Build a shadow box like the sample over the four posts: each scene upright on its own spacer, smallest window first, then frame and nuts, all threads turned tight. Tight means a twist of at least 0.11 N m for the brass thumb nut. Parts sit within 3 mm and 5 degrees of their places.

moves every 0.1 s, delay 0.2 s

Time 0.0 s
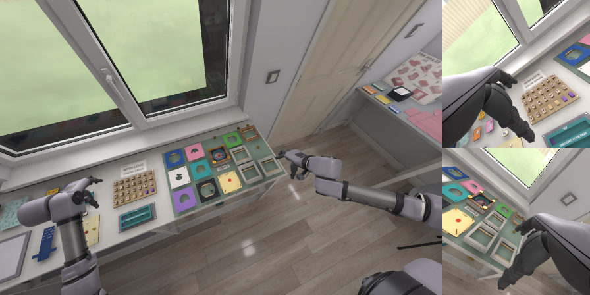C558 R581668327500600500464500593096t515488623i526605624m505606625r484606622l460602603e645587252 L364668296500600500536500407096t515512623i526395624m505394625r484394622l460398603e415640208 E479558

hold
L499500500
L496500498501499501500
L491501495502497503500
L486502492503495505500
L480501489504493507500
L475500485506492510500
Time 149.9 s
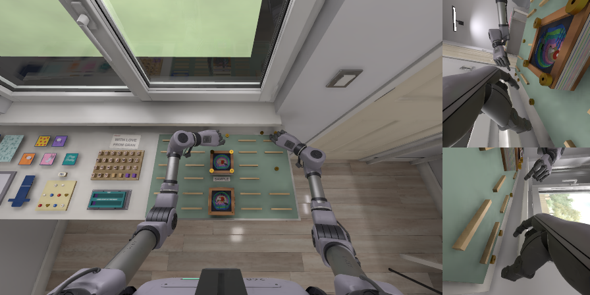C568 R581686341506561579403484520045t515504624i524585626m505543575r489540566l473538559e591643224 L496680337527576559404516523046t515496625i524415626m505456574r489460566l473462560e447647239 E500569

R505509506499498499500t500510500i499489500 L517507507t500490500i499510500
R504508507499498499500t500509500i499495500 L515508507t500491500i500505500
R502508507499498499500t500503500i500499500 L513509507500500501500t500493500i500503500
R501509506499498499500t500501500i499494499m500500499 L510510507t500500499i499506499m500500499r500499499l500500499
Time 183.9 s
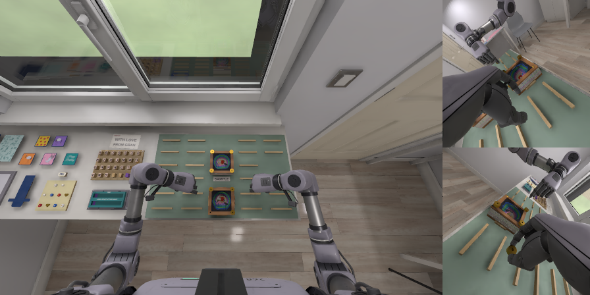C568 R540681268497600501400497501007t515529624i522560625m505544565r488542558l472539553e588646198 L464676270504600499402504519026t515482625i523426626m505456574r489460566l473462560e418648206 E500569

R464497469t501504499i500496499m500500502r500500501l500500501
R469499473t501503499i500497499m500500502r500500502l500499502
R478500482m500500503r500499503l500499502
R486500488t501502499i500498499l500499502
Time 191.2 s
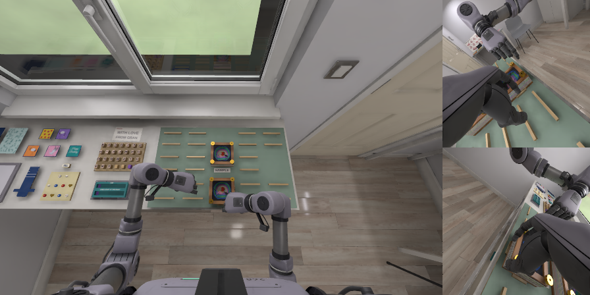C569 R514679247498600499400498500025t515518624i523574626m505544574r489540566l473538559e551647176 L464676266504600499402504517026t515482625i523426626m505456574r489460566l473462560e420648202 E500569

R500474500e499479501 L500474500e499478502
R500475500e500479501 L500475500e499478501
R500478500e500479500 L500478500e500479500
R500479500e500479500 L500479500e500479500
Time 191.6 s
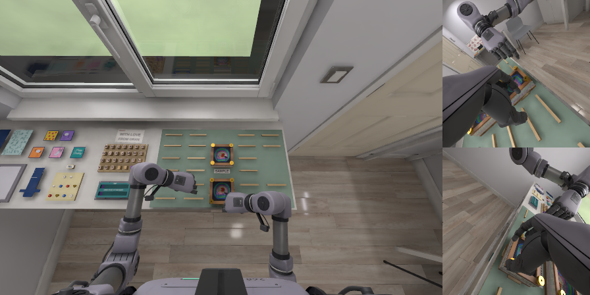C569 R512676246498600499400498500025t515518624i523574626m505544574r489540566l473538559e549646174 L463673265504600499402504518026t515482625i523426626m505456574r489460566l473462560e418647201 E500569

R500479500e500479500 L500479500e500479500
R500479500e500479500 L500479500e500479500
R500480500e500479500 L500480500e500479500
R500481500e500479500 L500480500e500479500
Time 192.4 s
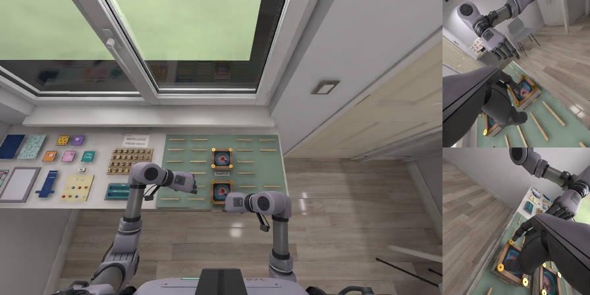C569 R512673246498600499400498500025t515518624i523574626m505544574r489540566l473538559e549642175 L463670266504600499402504518026t515482625i523426626m505456574r489460566l473462560e418644202 E500569

R500499500
hold
hold
R502504506 L504505498
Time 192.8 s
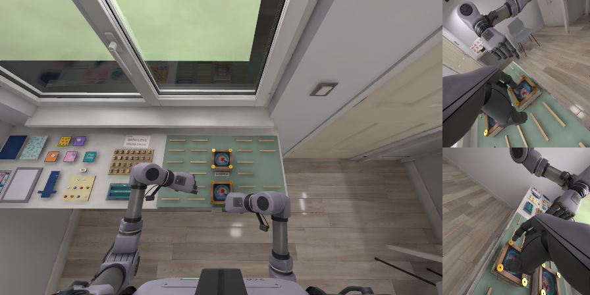C569 R512680249498600499400498500025t515518624i523574626m505544574r489540566l473538559e549648177 L463677268504600499402504518026t515482625i523426626m505456574r489460566l473462560e418649204 E500569

R503510514500499500500 L508512495500499500500
R506519526500496500500 L512519492500495500500
R508525536500491501500 L514524489500491500500
R510529542501487501500 L516527488500487500500
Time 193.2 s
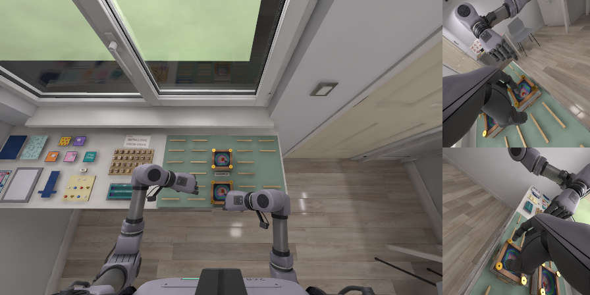C569 R513682251498600499400498500025t515518624i523574626m505544574r489540566l473538559e550649180 L464680267504600499402504517026t515482625i523426626m505456574r489460566l473462560e420650202 E500569

R510530543501485501500 L517527489501485500500
R509531543501484501500 L516527488501483500500
R509530543501484501500 L517526488500483500500
R501526533501486500500 L516525489500483500500
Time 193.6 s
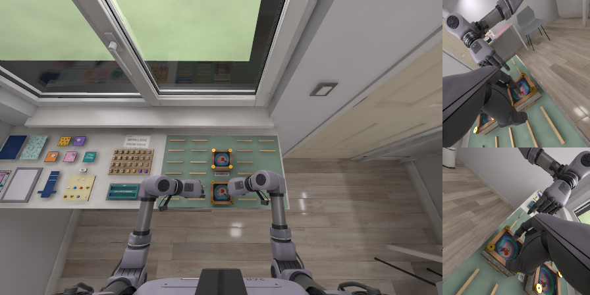C569 R516694268497600498402496483025t515518624i523574626m505544574r489540566l473538559e555653200 L471691263504600500400504500026t515482625i523426626m505456574r489460566l473462560e427650191 E500569

R492523523501488500500 L517526490501483500500
R486516511500491500500 L519524491501484500500
R488508503500495500500 L522519494501485500500
R494503500 L518511497500489500500
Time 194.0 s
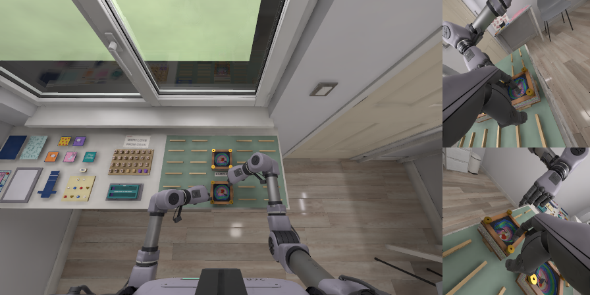C569 R517706282496600498408495462025t515518624i523574626m505544574r489540566l473538559e554652220 L478702258504600501403504475026t515482625i523426626m505456574r489460566l473462560e436648178 E500569

L511506498500493500500
L506502501
L503501500
hold
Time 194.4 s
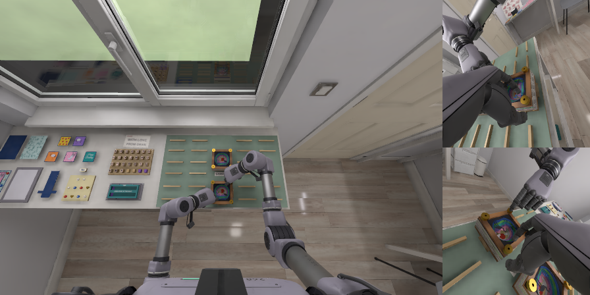C569 R514708283496600498409495458025t515518624i523574626m505544574r489540566l473538559e552652222 L485708257503600501409504459026t515482625i523426626m505456574r489460566l473462560e446646172 E500569

L500500500500499500500
hold
hold
R499503500 L500503500
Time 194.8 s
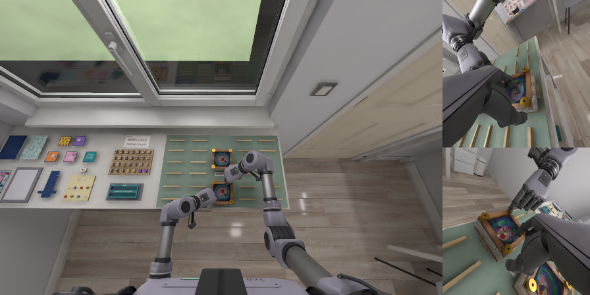C569 R514708283496600498409495458025t515518624i523574626m505544574r489540566l473538559e552652222 L486708257503600502409504458026t515482625i523426626m505456574r489460566l473462560e448646172 E500569

R499507500 L500507500500501499500
R500509500 L500510500
R501509500 L499510500
R502508502 L498508498
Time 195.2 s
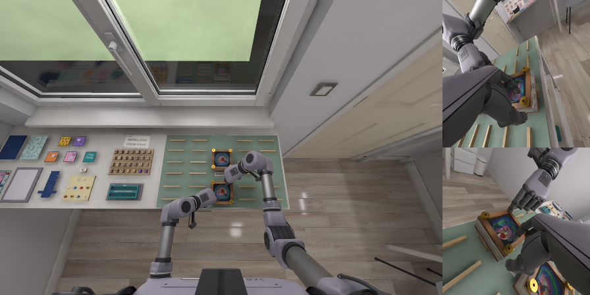C569 R513709283496600498409495458025t515518624i523574626m505544574r489540566l473538559e551652222 L486709257504600502409504458026t515482625i523426626m505456574r489460566l473462560e447646173 E500569

R503505504 L497504496
R503502507 L497502493
R504501508 L497501492
R504500509 L496500491
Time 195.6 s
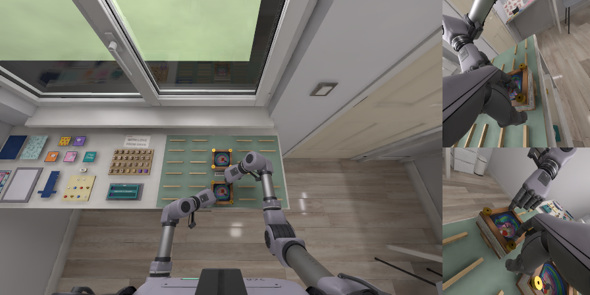C569 R514712284496600498409495458025t515518624i523574626m505544574r489540566l473538559e552652224 L485713256504600502409504458026t515482625i523426626m505456574r489460566l473462560e446646173 E500569

R504500508 L496499492
R505500507 L494500493
R507500506i500496500 L493500495i500503499
R509499504 L492500497
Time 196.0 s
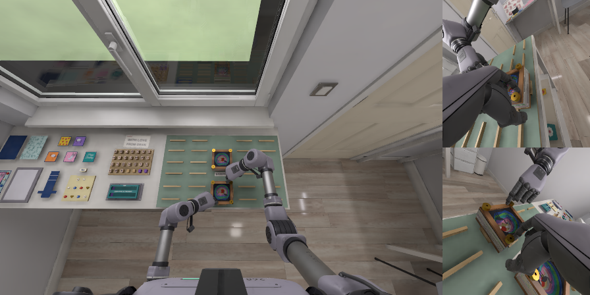C569 R516713288496600498409495458027t515518624i523577626m505544574r489540566l473538559e553651227 L484713252504600502409505458027t515482625i523423626m505456574r489460566l473462560e445645169 E500569

R509500501i500496500 L491500498i499505499
R508500499 L490500501
R508501497500499500500 L491500504i499505500
R508501494 L493500507
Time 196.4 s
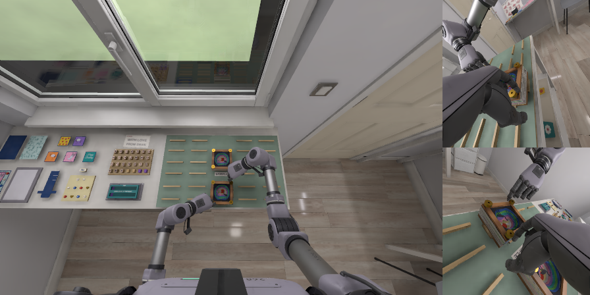C569 R519713289496600498409495458025t515518624i523574626m505544574r489540566l473538559e556651229 L481713251504600502409505458027t515482625i523423625m505456574r489460566l473462560e441644168 E500569

R506501492i500501499 L494500509
R503501490i500503500 L497500509
R501501490i500505500 L499500510i500497500
R499501490 L501500510i500495501
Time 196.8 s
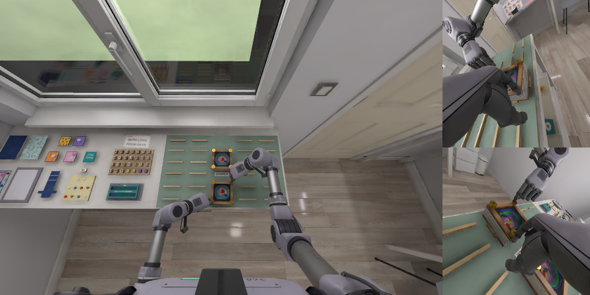C569 R522713288496600498409495458023t515518624i523570625m505544574r489540566l473538559e558651227 L477713252504600502409505459024t515482625i523430625m505456574r489460566l473462560e438645170 E500569

R496501490i501508501 L503500509i500493501
R494501491i501509501 L506500508i501492501
R491501492i501511502 L507500506i501490501
R489501494i501513502 L509500504i501489501
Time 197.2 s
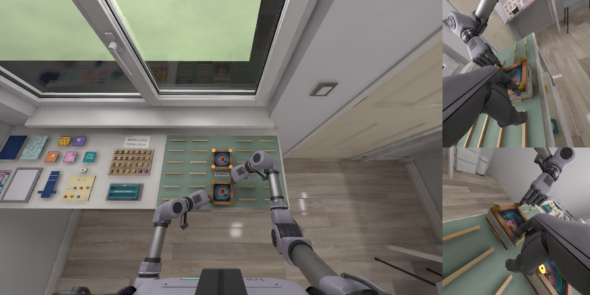C569 R522713285496600498409496458022t515519624i522568624m505544574r489540566l473538559e558652224 L477713256504600502409505458023t515482625i522432625m505456574r489460566l473462560e438646173 E500569

R489500497i501511501 L509500502i501491501
R491499501 L510500500
R492500502i500497500 L510500498
R492500504i499494500 L507500495i500503500
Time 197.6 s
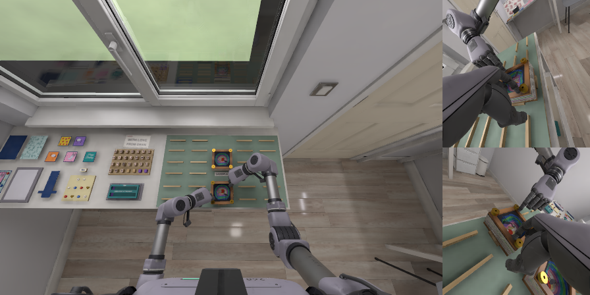C569 R519713282496600498410495458028t515519624i523580626m505544574r489540566l473538559e556652222 L480713258504600502409504458027t515482625i523423626m505456574r489460566l473462560e441647174 E500569

R494499506i499494500 L505500495i499505500
R497500504 L503500496
hold
Ri500497499 Li500503499
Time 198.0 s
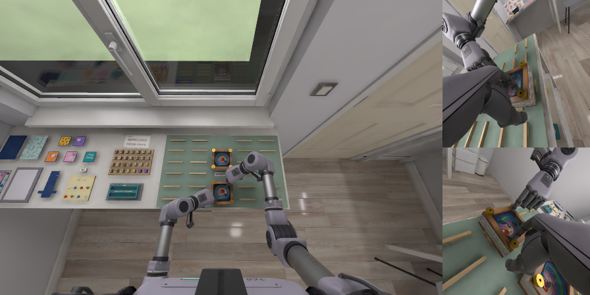C569 R516713284496600498410496458027t515518624i523577626m505544574r489540566l473538559e553652223 L484713256504600502409505458028t515482625i523422626m505456574r489460566l473462560e445646173 E500569

hold
Li500504499
Ri500497500
R500499502 L500500498
R499499506i500496500 L501500495i499504500
R500500509 L500500492
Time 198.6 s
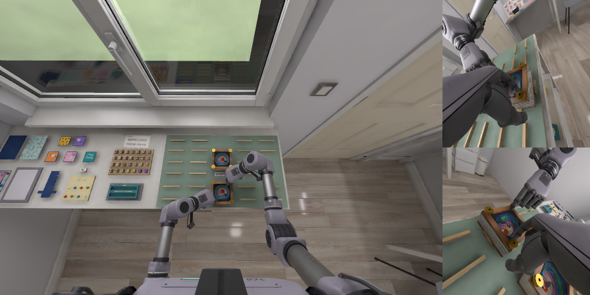C569 R515713284496600498410495458026t515518624i523576626m505544574r489540566l473538559e553652224 L484713256504600502409505458027t515482625i523424626m505456574r489460566l473462560e445646173 E500569

R502500510 L498500491i499505499
R504500508i499494499 L496500491i499506499
R506500507 L494500492i499508499
R508500505 L492500494
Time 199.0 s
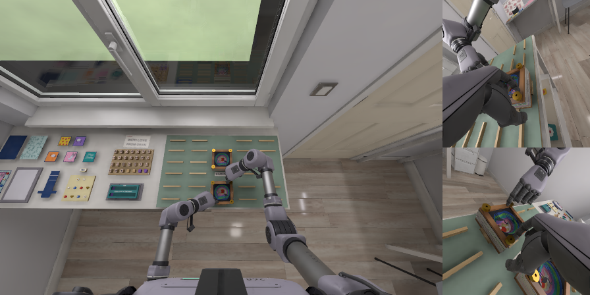C569 R515713287496600498410495458027t515518624i523577626m505544574r489540566l473538559e553651227 L484713253504600502409505458028t515482625i523423626m505456574r489460566l473462560e445645170 E500569

R509500503i500497500 L491500498
R508500501i500499500 L491500500
R508501499i500499500 L491500502
R508501496i500501500 L492500504
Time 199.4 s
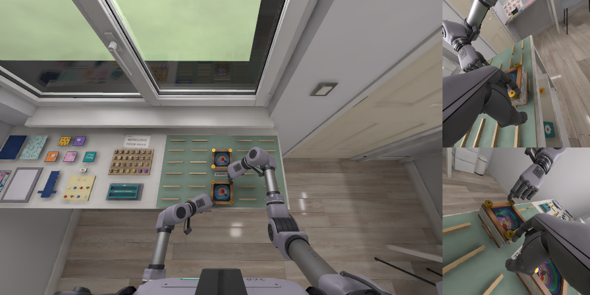C569 R519713289496600498409495458024t515519624i523572625m505544574r489540566l473538559e555651229 L481713251504600502409504458025t515482625i523428625m505456574r489460566l473462560e442644168 E500569

R507500494 L493500506i500499500
R505500492i500503500 L495500508
R503501491i500504500 L497500509i500497500
R501501490i500505501 L499500510i500495501
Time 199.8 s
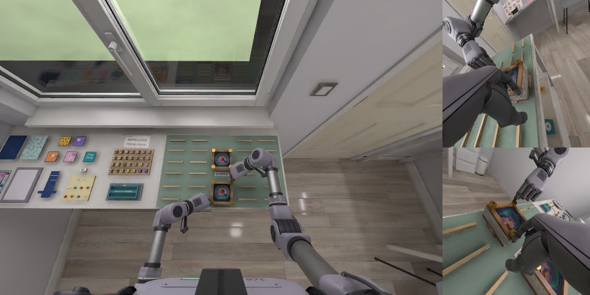C569 R522712288496600498409495458023t515519624i523570625m505544574r489540566l473538559e558651228 L477713252504600502409504458024t515482625i523430625m505456574r489460566l473462560e438644169 E500569

R498501490i500507501 L502500509i500494501
R495501491i501508501 L505500508i501493501
R492501492i501510501 L507500506i501492501
R490501494i501511502 L508500505i501490501
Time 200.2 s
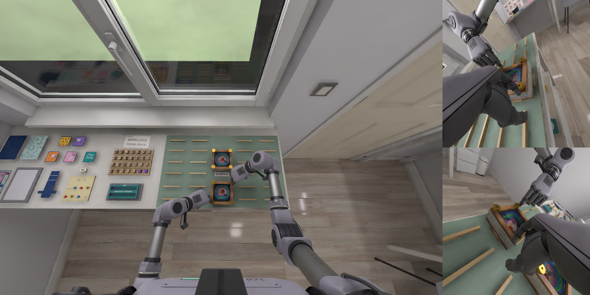C569 R522713284496600498409496458022t515519624i522569625m505544574r489540566l473538559e558652224 L477713256504600502409505458023t515482625i522431625m505456574r489460566l473462560e437646172 E500569

R489500496i501511502 L509500502i501491501
R490499500i500507501 L509500501i501493501
R492500502i500500499 L509500498
R492500503i499496499 L508500496i500502500
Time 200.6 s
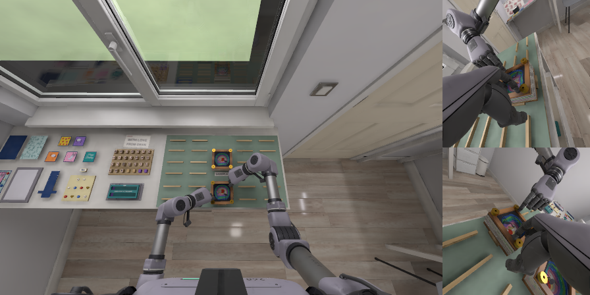C569 R519713282496600498410495458028t515519624i523579626m505544574r489540566l473538559e556652222 L480713258504600502409505458028t515482625i523422626m505456574r489460566l473462560e441647174 E500569

R493500505i499495499 L506500495i499504500
R495500507 L505500494i499504500
R497500508i500498500 L503500492i500504500
R499500509i500497500 L501501491i500503499
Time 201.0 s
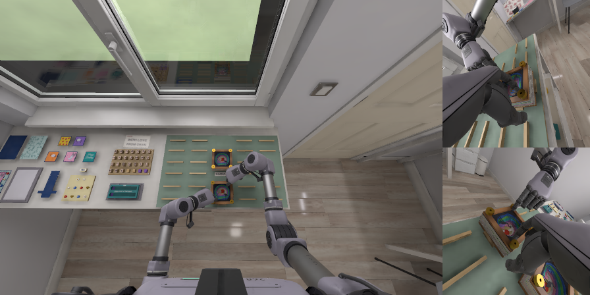C569 R516713284496600498410495458027t515518624i523577625m505544574r489540566l473538559e554652223 L484713256504600502409505458028t515482625i523423626m505456574r489460566l473462560e444646173 E500569

R502500509 L498501491i499504499
R504500508i499496500 L496500491i499505499
R506500506i499495500 L494500492i499506499
R508500506i499493500 L492500495i499508499
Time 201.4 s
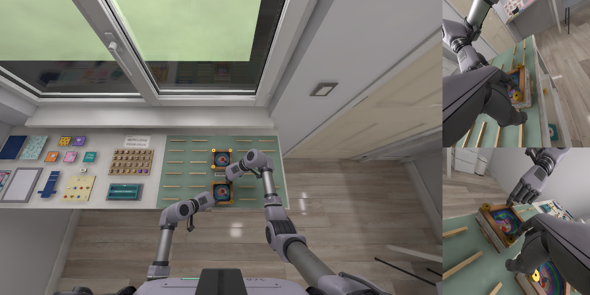C569 R516713287496600498410495458027t515518624i523578626m505544574r489540566l473538559e553651227 L484713253504600502409505458028t515482625i523421626m505456574r489460566l473462560e445645170 E500569

R509500503 L491500497
R508500501 L490500499
R509500498 L490500502
R508500496i500499499 L492500505
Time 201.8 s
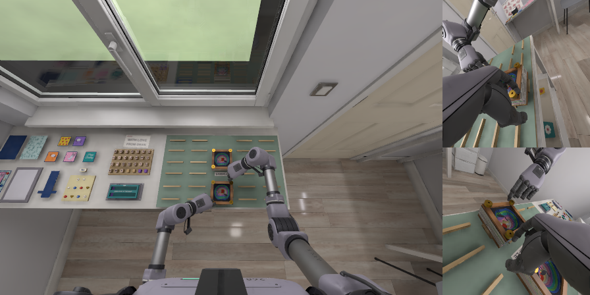C569 R519713290496600498409495458025t515518624i523573626m505544574r489540566l473538559e555651229 L481713251504600502409505458026t515482625i523427625m505456574r489460566l473462560e442644168 E500569

R507501493i500501499 L493500507
R504501493i500503499 L495500508i500499500
R503501491i500504500 L497500509i500498501
R501500490i500506501 L500500509i500496501
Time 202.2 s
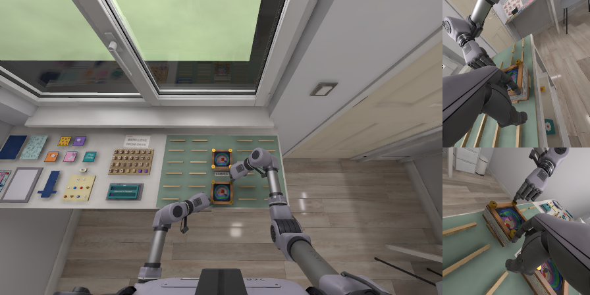C569 R522713288496600498409495458023t515519624i523570625m505544574r489540566l473538559e558651228 L477713252504600502409504458024t515482625i523430625m505456574r489460566l473462560e438644169 E500569

R498500490 L502500509i500494501
R495501491i501508502 L504500509i501493501
R493501492i501509502 L506500507i501491501
R491501493i501512502 L508501505i501490501
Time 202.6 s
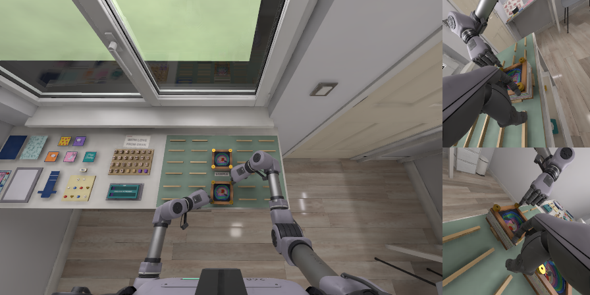C569 R522712285496600498409496458022t515519624i522568624m505544574r489540566l473538559e558652224 L477713256504600502409505458023t515482625i522432625m505456574r489460566l473462560e437646172 E500569

R489501496i501512501 L509501502i501490501
R489500500 L509500501
R491499502i500500499 L509500499
R492500503i499495500 L508500496i500501500
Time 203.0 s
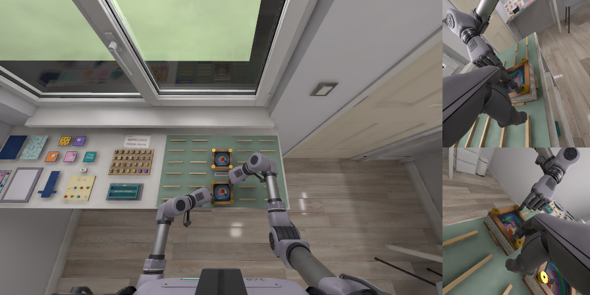C569 R519713282496600498410495458028t515519624i523580626m505544574r489540566l473538559e556652222 L480713258504600502409505458028t515482625i523422626m505456574r489460566l473462560e441647174 E500569

R494500505 L507500495i499504500
R496500505i500496500 L505500495
Li500503500
R499500501
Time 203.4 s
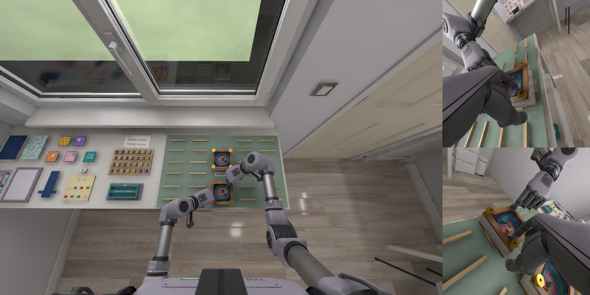C569 R516713284496600498410495458027t515518624i523577626m505544574r489540566l473538559e554652223 L484713256504600502409505458028t515482625i523423626m505456574r489460566l473462560e444646173 E500569

Ri500497499 Li500503499
hold
Ri500497500
Ri500496500
R499499504 L500500496i500503500
R499499508 L500500493i499504500
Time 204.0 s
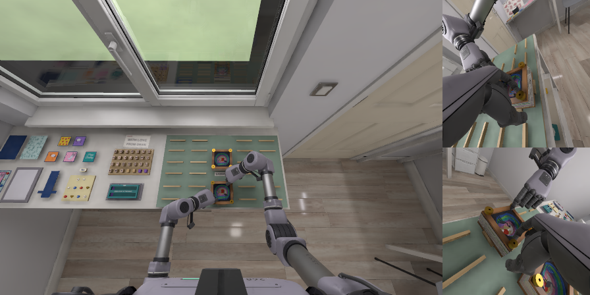C569 R515713284496600498410495458026t515518624i523576626m505544574r489540566l473538559e553652224 L484713256504600502409505458027t515482625i523424626m505456574r489460566l473462560e445646173 E500569

R501500510i499495499 L499500491
R504500510 L497500491
R506500507 L494500491i499507499
R508500506 L492500493i499507499
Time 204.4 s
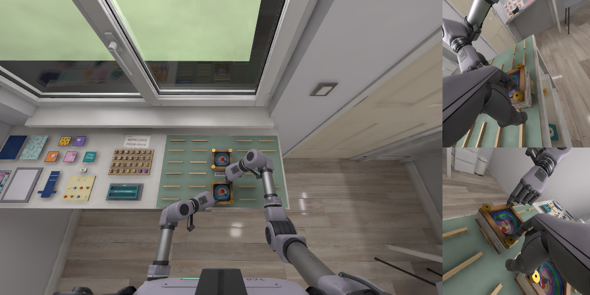C569 R515713287496600498410495458027t515518624i523577626m505544574r489540566l473538559e553651226 L484713253504600502409505458028t515482625i523422626m505456574r489460566l473462560e445645171 E500569

R508501503i500497500 L491500497
R509500502i500499500 L491500499
R509500499 L491500501
R509500496i500501501 L491499504
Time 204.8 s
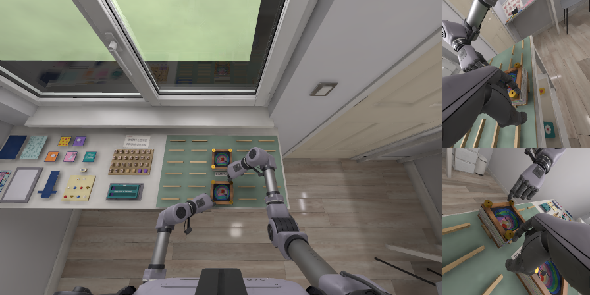C569 R518713289496600498409495458024t515519624i523572625m505544574r489540566l473538559e555651229 L481713251504600502409505458026t515482625i523427625m505456574r489460566l473462560e442644168 E500569

R507500494i500502501 L493500507
R505501492i500503501 L495500508i500499500
R503501490i500504500 L498500508i500496501
R501501490i500505500 L499500509i500494501
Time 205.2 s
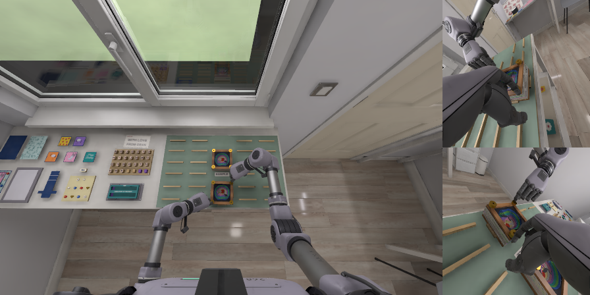C569 R522712288496600498409495458023t515519624i523570626m505544574r489540566l473538559e558651228 L478713252504600502409505458024t515482625i522431625m505456574r489460566l473462560e438644169 E500569

R497501490i500507500 L502500510
R495501490i501508501 L505500509i501492501
R492501492i501510501 L507500506i501491501
R490500494i501512502 L508501504i501490501
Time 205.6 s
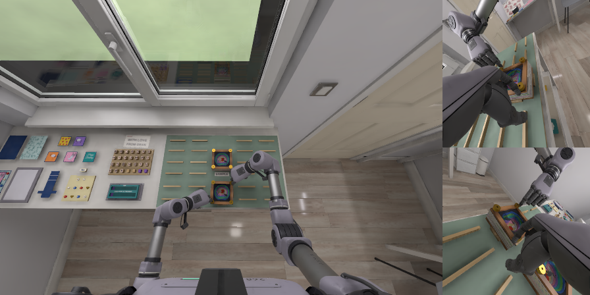C569 R522713284496600498409496458022t515519624i522568624m505544574r489540566l473538559e558652224 L477713256504600502409505458023t515482625i522431625m505456574r489460566l473462560e437646173 E500569

R489500498i501510501 L509501502i501492500
R490500501 L510500500
R491500502i500497500 L510500497
R492500504i499495500 L508500495i500503500
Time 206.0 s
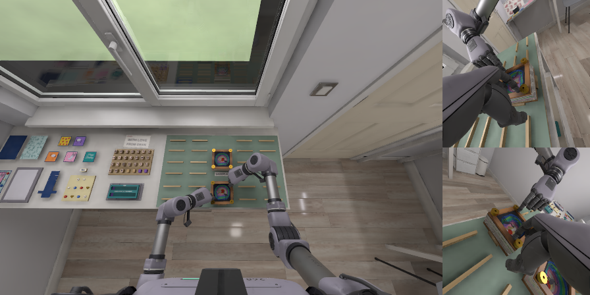C569 R519713282496600498410495458028t515519624i523580626m505544574r489540566l473538559e556652222 L481713258504600502409505458028t515482625i523421626m505456574r489460566l473462560e441647175 E500569

R494500507 L505500494i499505500
R496500508 L504500493
R498499509i500497499 L502500491
R501499509 L499500490i500503500
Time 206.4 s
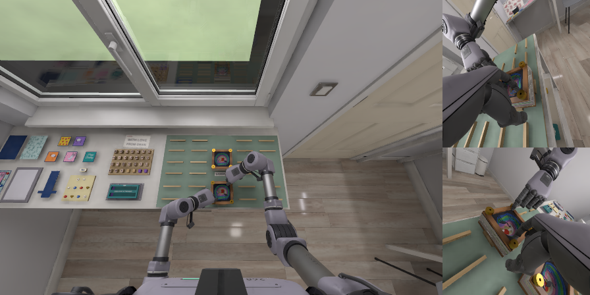C569 R516713284496600498410495458027t515518624i523577626m505544574r489540566l473538559e553652224 L484713256504600502409505458028t515482625i523423626m505456574r489460566l473462560e445646173 E500569

R503500508i499496499 L496500491i499504500
R506501508i499495499 L494501491i499505500
R508500507i499493499 L492501494i499507499
R509500504 L491500496i499507499
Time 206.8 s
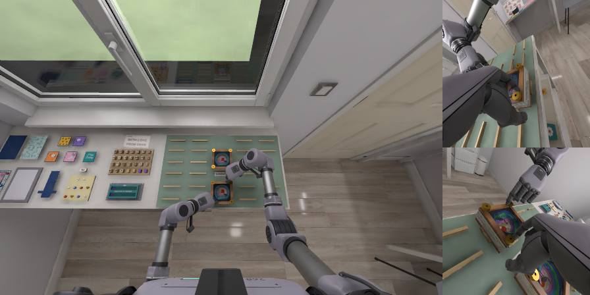C569 R516713288496600498410495458027t515518624i523578626m505544574r489540566l473538559e553651227 L483713252504600502409505458029t515482625i523421626m505456574r489460566l473462560e445645170 E500569

R509500500 L491499499
R509500498i500499500 L490500502
R508501496i500500501 L491500505
R507501493i500501501 L492500507i500501500
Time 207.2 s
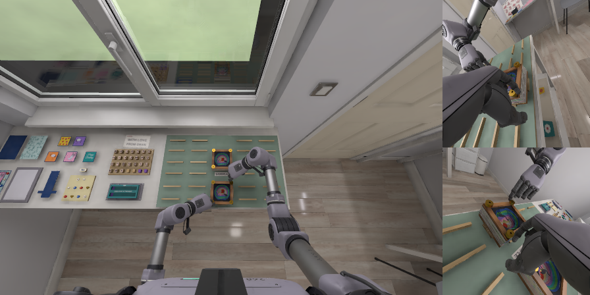C569 R520712290496600498409496458024t515518624i523572625m505544574r489540566l473538559e556651229 L480713251504600502409504458025t515482625i523427625m505456574r489460566l473462560e441644168 E500569

R506501491i500502501 L495500508i500499500
R504501490i500503501 L498500509i500497500
R500501490i500505501 L500500509i500496500
R497501490 L502500509i500495501
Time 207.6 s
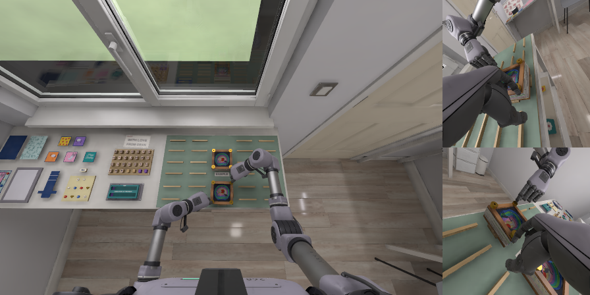C569 R522713287496600498409496458023t515519624i523570625m505544574r489540566l473538559e558651227 L477713253504600502409505458024t515482625i523430625m505456574r489460566l473462560e437645170 E500569

R495501490i501507500 L504500508i500493501
R492501491i501509500 L507500506i501492501
R489500494i501512501 L509500504i501491501
R489500497i501511501 L510501502i501491501
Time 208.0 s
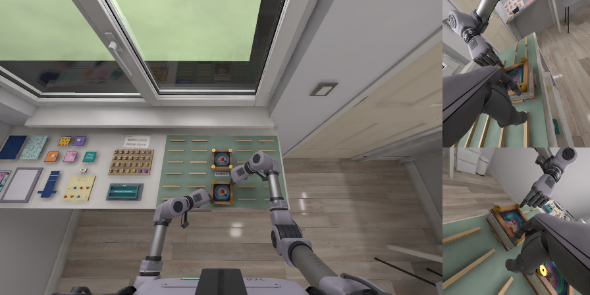C569 R522713283496600498410496458022t515519624i522568625m505544574r489540566l473538559e558652223 L478713257504600502409505458023t515482625i522431625m505456574r489460566l473462560e438646173 E500569

R490499501 L509501500
R491500502i500499500 L510500498
R487500502i499496500 L513499498i500502500
R485499501i499495500 L515499499i499504500
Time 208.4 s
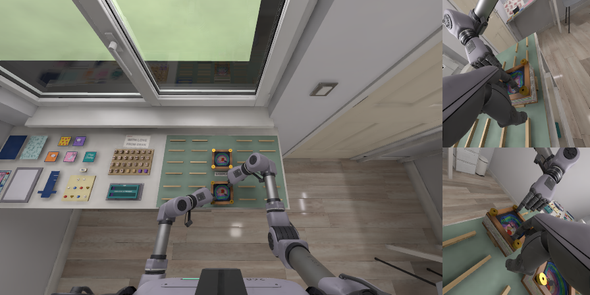C569 R518713283496600498410496458028t515519624i523580626m505544574r489540566l473538559e555652222 L482713258504600502409504458028t515482625i523421626m505456574r489460566l473462560e442647174 E500569

R489499501 L511500499
R495500500 L504500500
L501500500i500501500
hold
